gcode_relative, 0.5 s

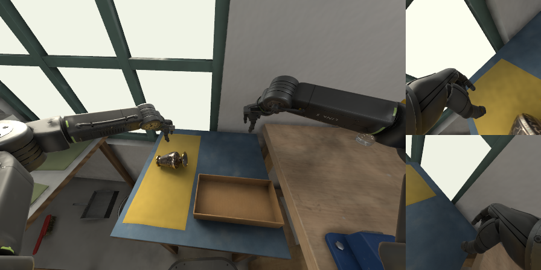R 547 -197 204, -1 0 -100, 100 5 -1, 26, tips 13 12 105, 13 65 105, 5 37 63, -9 33 56, -18 33 50. L 606 136 100, -1 -1 -100, -98 18 1, 25, tips 13 -12 105, 13 -64 106, 5 -37 62, -8 -33 56, -18 -33 50. Base. Camera 137 -4 542, 73 -3 -69, -4 -100 0

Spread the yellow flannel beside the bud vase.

T1 G91 G1 X45.5 Y88.2 Z-50.7 A-0.2 B0.1 C1.9 S1.5
T1 M100 (thumb) 0.5 13.3 -2.0
T1 M100 (index) 0.5 -12.9 -1.9
T1 M100 (middle) 0.0 0.0 -1.0
T1 M100 (ring) 0.0 0.3 -2.3
T2 G91 G1 X49.1 Y31.9 Z-13.5 A0.5 B-0.2 C-5.6 S20.4
T2 M100 (thumb) 0.1 -2.5 0.0
T2 M100 (index) -0.2 -0.1 0.0
T2 M100 (middle) 0.0 0.1 0.8
T2 M100 (ring) 0.1 -0.9 -0.2
